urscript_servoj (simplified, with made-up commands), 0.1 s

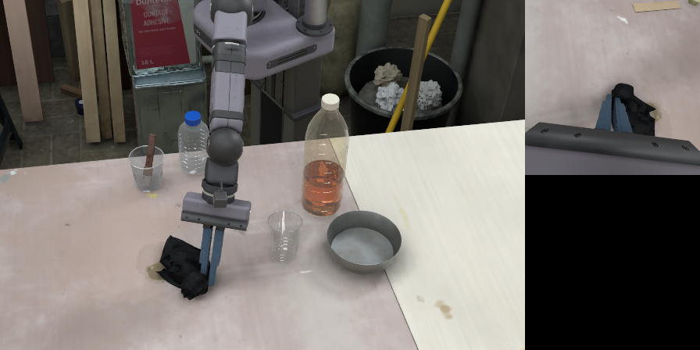R joints -55 68 54 -11 33 14, 477 543 875, 34 30 -89, 75 -66 6, 6. Torso joints 851. Camera 1038 1544 2216, -42 -60 -68, -83 55 2
servoj([-0.9593, 1.1840, 0.9344, -0.1999, 0.5778, 0.2412])
rq_move(243)
set_torso([0.851])

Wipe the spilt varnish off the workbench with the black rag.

servoj([-1.0229, 1.1364, 1.0378, -0.2506, 0.5398, 0.3513])
rq_move(241)
